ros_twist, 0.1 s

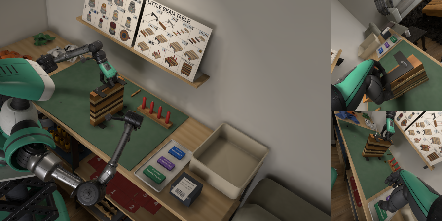R 505 -234 1110, -1 -1 -100, 46 89 -1, 52, tips 15 13 124, 21 80 126, 4 80 126, -13 81 121, -27 83 109. L 547 177 1059, 2 3 -100, -41 91 2, 13, tips 17 -27 107, 17 -65 108, 6 -45 63, -10 -43 56, -22 -42 51. Base. Camera 45 -1182 2232, 41 62 -67, 89 -44 14

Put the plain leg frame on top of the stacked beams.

right_twist: {linear: {x: 0.000, y: 0.000, z: 0.000}, angular: {x: 0.00, y: 0.00, z: 0.00}}
right_gripper: {position: 0.053}
right_thumb: {thumb_x: 0.000, thumb_y: 0.000, thumb_z: 0.000}
right_index: {index_x: 0.000, index_y: 0.000, index_z: 0.000}
right_middle: {middle_x: 0.000, middle_y: 0.000, middle_z: 0.000}
right_ring: {ring_x: 0.000, ring_y: 0.000, ring_z: 0.000}
right_little: {little_x: 0.000, little_y: 0.000, little_z: 0.000}
left_twist: {linear: {x: -0.001, y: -0.005, z: 0.003}, angular: {x: 0.00, y: 0.00, z: 0.00}}
left_gripper: {position: 0.016}
left_thumb: {thumb_x: 0.000, thumb_y: 0.023, thumb_z: 0.003}
left_index: {index_x: -0.001, index_y: -0.020, index_z: -0.001}
left_middle: {middle_x: 0.000, middle_y: 0.000, middle_z: 0.000}
left_ring: {ring_x: 0.000, ring_y: 0.000, ring_z: 0.000}
left_little: {little_x: 0.000, little_y: 0.000, little_z: 0.000}
cmd_vel: {linear: {x: 0.000, y: 0.000}, angular: {z: 0.00}}
